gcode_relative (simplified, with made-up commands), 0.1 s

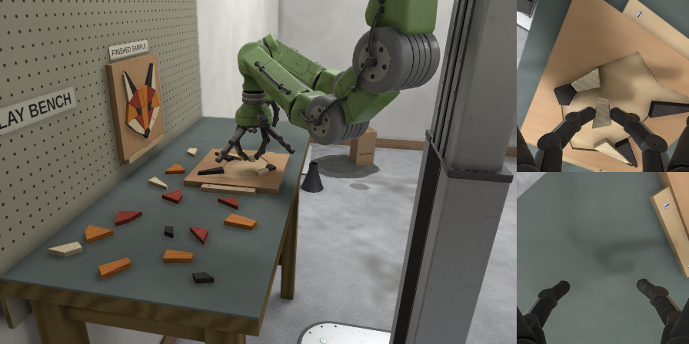R 387 -357 65, 0 1 -100, 51 86 1, 126, tips 18 -96 133, 18 107 125, -18 48 147, -18 -48 147. L 374 -79 62, 1 1 -100, 87 50 1, 126, tips 18 98 133, 18 -105 127, -18 -15 148, -18 16 148. Base. Camera 142 895 449, 20 -90 -39, -98 -22 0

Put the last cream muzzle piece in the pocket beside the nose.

T1 G91 G1 X0.0 Y0.0 Z0.0 A-0.1 B-0.1 C0.2 S126.1
T2 G91 G1 X-7.2 Y-14.0 Z-0.7 A0.1 B-0.2 C2.4 S126.1
